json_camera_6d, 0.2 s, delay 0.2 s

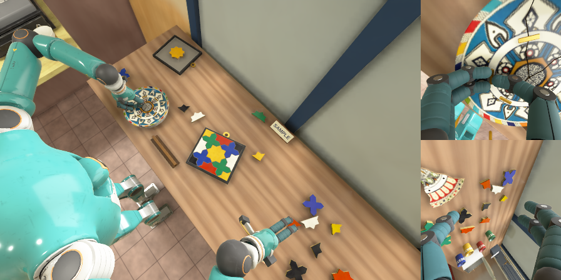R 203 287 573, 66 17 73, 55 -76 -33, 96, tips 0 -59 145, 12 58 146, -12 51 146. L -354 -152 896, 3 33 94, 100 -2 -2, 0, tips 0 10 129, 12 -7 131, -12 -7 130. Base. Camera 1636, -3 -33 -94
{"right": {"position": [0.203, 0.287, 0.573], "rotation": [-0.501, -0.623, 0.600, 0.554, -0.764, -0.330], "gripper": 0.096, "thumb": [0.000, -0.059, 0.145], "index": [0.012, 0.058, 0.146], "middle": [-0.012, 0.051, 0.146]}, "left": {"position": [-0.354, -0.152, 0.896], "rotation": [-0.008, -0.944, 0.331, 1.000, -0.017, -0.025], "gripper": 0.000, "thumb": [0.000, 0.010, 0.129], "index": [0.012, -0.007, 0.131], "middle": [-0.012, -0.007, 0.130]}, "base": [0.000, 0.000, 0.000]}

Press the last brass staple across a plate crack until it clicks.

{"right": {"position": [0.203, 0.287, 0.572], "rotation": [-0.501, -0.623, 0.600, 0.554, -0.764, -0.330], "gripper": 0.096, "thumb": [0.000, -0.059, 0.145], "index": [0.012, 0.058, 0.146], "middle": [-0.012, 0.051, 0.146]}, "left": {"position": [-0.354, -0.153, 0.889], "rotation": [-0.008, -0.944, 0.331, 1.000, -0.018, -0.025], "gripper": 0.007, "thumb": [0.000, 0.012, 0.129], "index": [0.012, -0.011, 0.131], "middle": [-0.012, -0.011, 0.130]}, "base": [0.000, 0.000, 0.000]}
